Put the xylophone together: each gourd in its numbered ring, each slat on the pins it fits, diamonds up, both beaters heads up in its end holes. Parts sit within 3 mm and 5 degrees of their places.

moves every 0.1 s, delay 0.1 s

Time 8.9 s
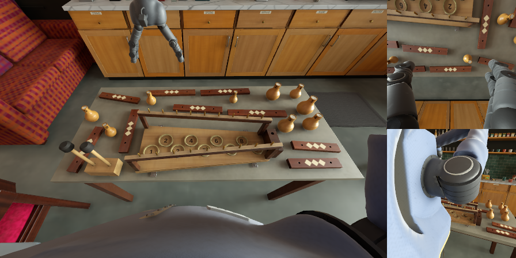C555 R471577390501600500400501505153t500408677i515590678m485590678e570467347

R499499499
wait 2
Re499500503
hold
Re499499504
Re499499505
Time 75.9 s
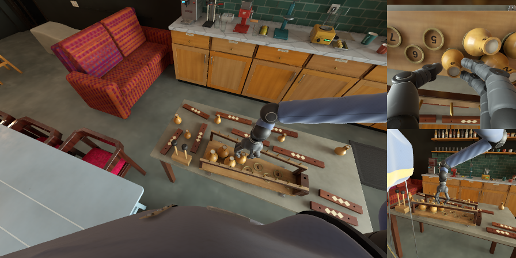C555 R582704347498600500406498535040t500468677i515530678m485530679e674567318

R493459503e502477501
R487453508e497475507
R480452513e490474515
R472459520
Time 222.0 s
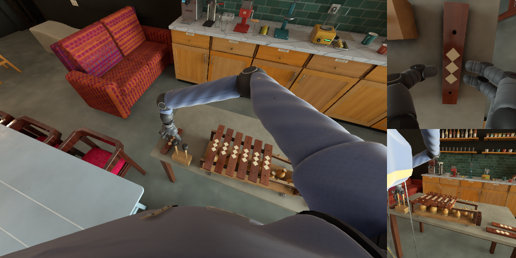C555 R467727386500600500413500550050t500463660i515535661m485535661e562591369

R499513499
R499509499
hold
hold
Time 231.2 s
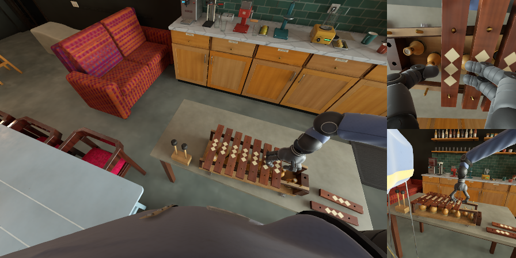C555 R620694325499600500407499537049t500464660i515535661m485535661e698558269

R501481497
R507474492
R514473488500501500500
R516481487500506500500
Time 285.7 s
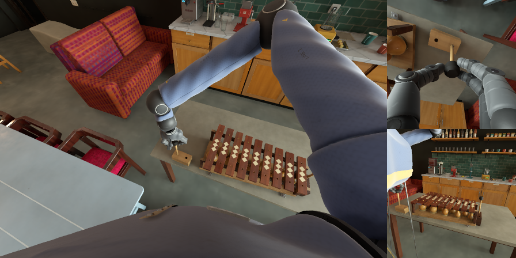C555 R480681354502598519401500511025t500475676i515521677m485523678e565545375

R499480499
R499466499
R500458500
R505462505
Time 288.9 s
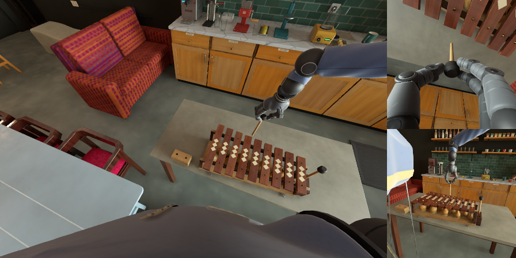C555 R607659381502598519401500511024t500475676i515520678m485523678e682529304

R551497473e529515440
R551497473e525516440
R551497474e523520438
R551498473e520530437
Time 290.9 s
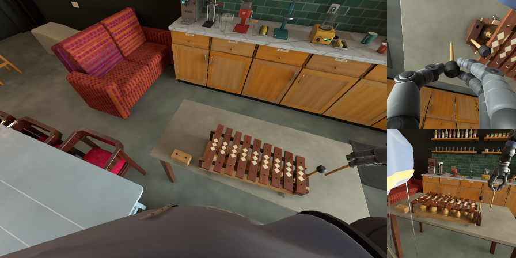C555 R687657312502598520401500511024t500475676i515520678m485523678e692573189

R458499468e487506474
R453499486e497499493
R453499500e505494510
R462499508e510485517
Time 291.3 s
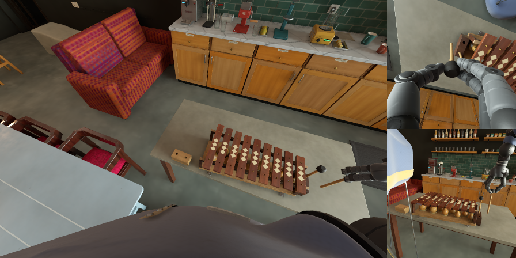C555 R671657299503598520401500511024t500475676i515520678m485523678e687575178

R475499508e509480515
R486499505e505486508
R494499501e501494500
Re499499497
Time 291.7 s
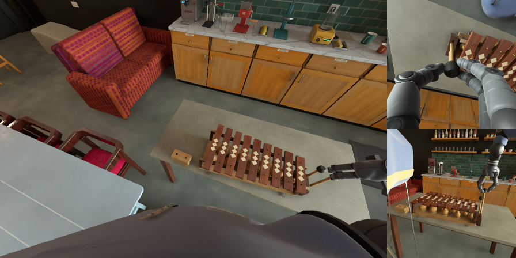C555 R660657301502598519401500511024t500475676i515520678m485523678e691569183

hold
hold
hold
hold
hold
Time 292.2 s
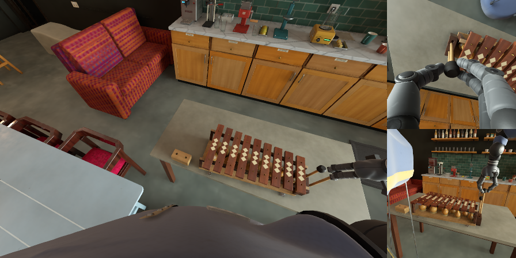C555 R660657301502598519401500511024t500475676i515520678m485523678e691568183

R498498501
hold
hold
hold
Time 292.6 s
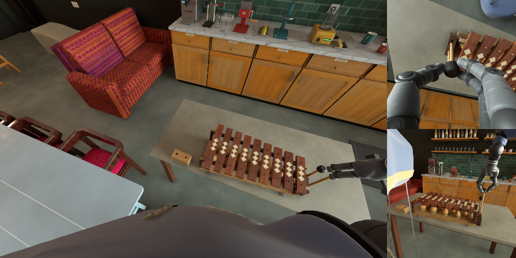C555 R660657302502598519401500511024t500475676i515520678m485523678e691568184

R497505497e499493495
R495512496e500486495
R496514496e500485497
R497511498e500489498
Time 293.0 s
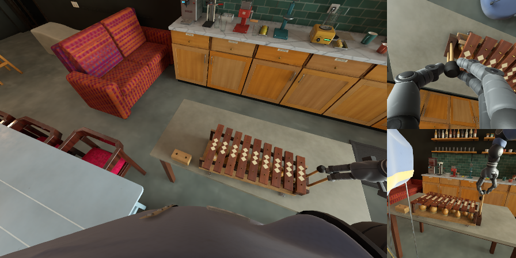C555 R659660301502598519401500511024t500475676i515520678m485523678e691565184

R499509499e500491498
R499506499e499494499
R499504500e499497498
R498503500e499499499
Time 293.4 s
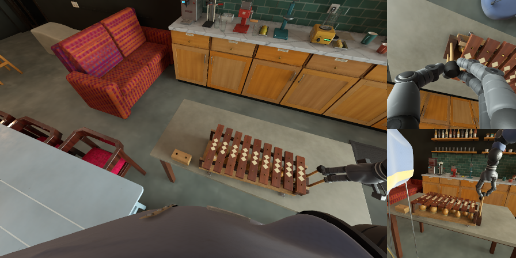C555 R659665301502598519401500511024t500475676i515520678m485523678e692561185

R498502499
hold
hold
hold
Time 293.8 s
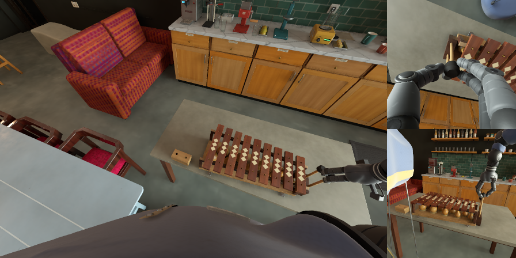C555 R659666300502598519401500511024t500475676i515520678m485523678e692560185

R500506501
R501513502499500500500
R501519502
R500520502499500501500
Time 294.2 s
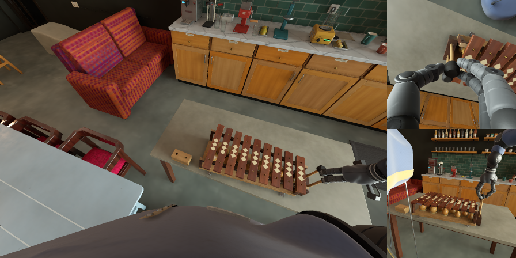C555 R659669301501598518401499511024t500475676i515520678m485523678e693560186

R499516500
R498511499e500502500
R498507499501500499500e498505499
R497504499e499501500
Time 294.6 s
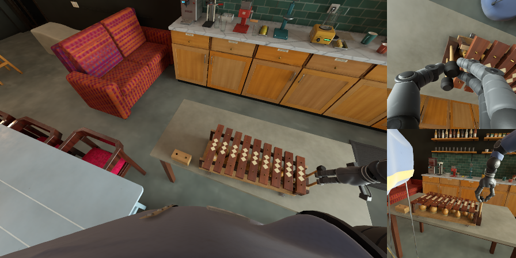C555 R659676301501599517401499511024t500475676i515520678m485523678e694559189

hold
hold
R499498500
hold
Rt500495500i500499500m500499500
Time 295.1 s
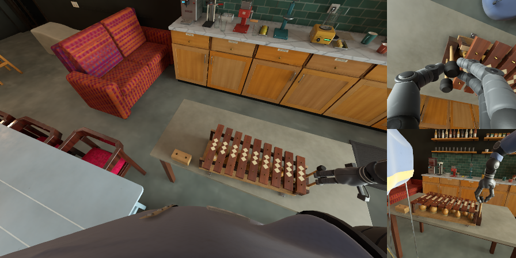C555 R659677301501598518401499511024t500475676i515520678m485523678e694559190

Ri500499500m500499500
Rt500496499i500500499m500499500
Rt500497499i500501500m500501500
Rt500495500i500501500m500501500
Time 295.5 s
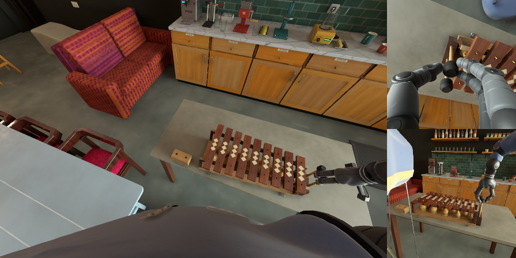C555 R659677301501598518401499511029t500470676i515520678m485522678e694559190

Rt500493501
Rt500494501
hold
hold
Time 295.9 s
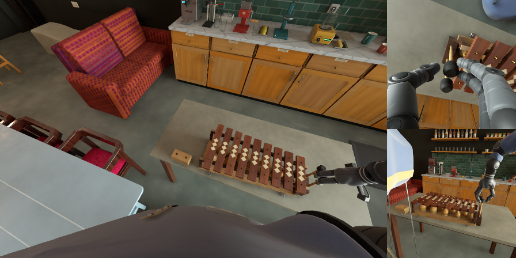C555 R659677301501598518401499511036t500463676i515520678m485523678e694559189

hold
R499492499t500498500i500517500m500514500
R499484499t500490500i500523500m500522500
R499472500i500522500e496502494
R497464501e497503493
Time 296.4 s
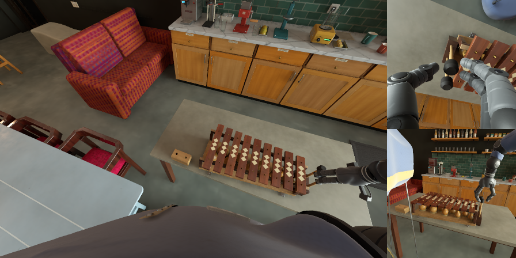C555 R659673301501598518401499511058t500458676i515537678m485538678e693559188

R492459506e500502502
R487459512e505499514
R479463522e510496533
R474469528
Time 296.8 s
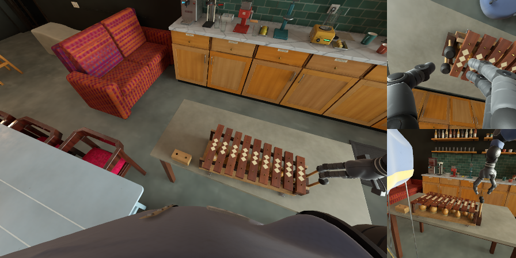C555 R657658304501598519401499511070t500453676i515545678m485545678e694559190

R473472530e513484548
R476478524e510484542
R482482517e507487529
R488487511e503492518
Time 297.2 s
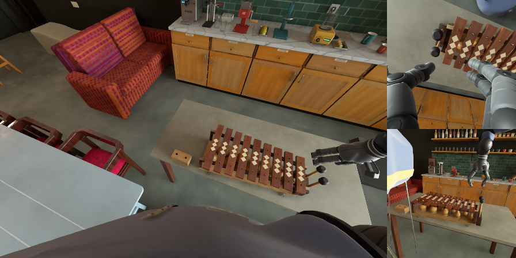C555 R647648314502598518401500511070t500453676i515545678m485545678e699555207

R493493504e501498507
Re500498500
hold
hold
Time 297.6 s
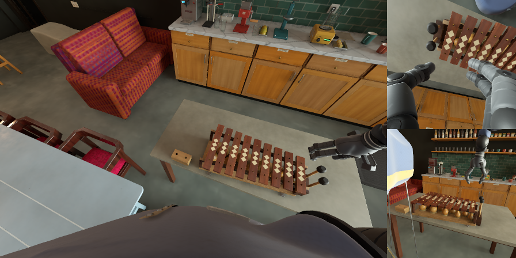C555 R644645318502598518401500511070t500453676i515545678m485545678e700553213

R504503498t500504500i500496500m500496500
R509507497t500511500i500489500m500489500
R518514496t500505500i500496500m500496500
R524519495501499499500i500498500m500498500e496493478
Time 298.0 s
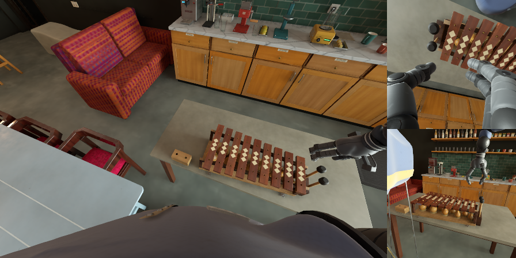C555 R646647317501598518401499511062t500457676i515541678m485541678e700552211

R530524493t500501500i500499500m500499500
R532527492t500510499i500492499m500492499
R528529494t500503500i500497500m500497500
R519527496t500504499i500496499m500496499
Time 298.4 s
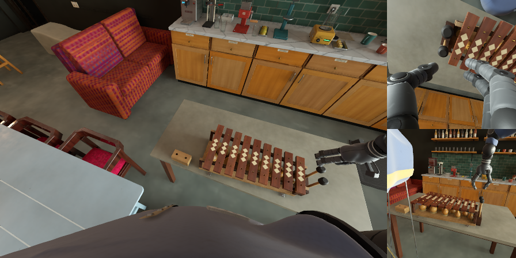C555 R660659315502598518401500510049t500465676i515535678m485535678e698550203

R509521498t500499500i500500501m500500501
R503515498
R499506499501500499500t500499501
hold
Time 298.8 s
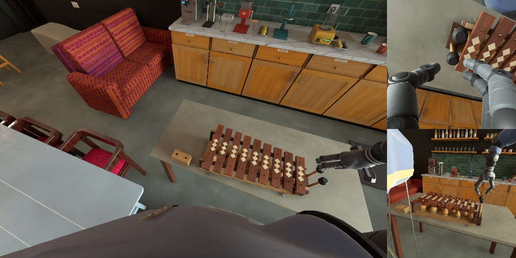C555 R664668315502598518401500510047t500465676i515535678m485535678e698550202

hold
Rm500500499
R499500499
R499504499
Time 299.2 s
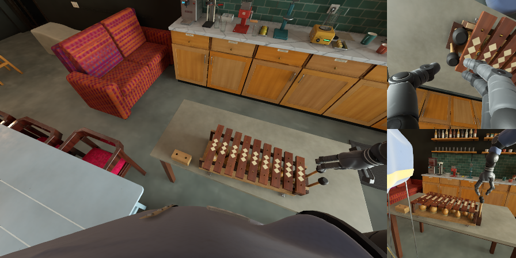C555 R664668315502598519401500510048t500464677i515535679m485534678e698550202

R498509498
R498515498e500503501
R498519499
R499517499
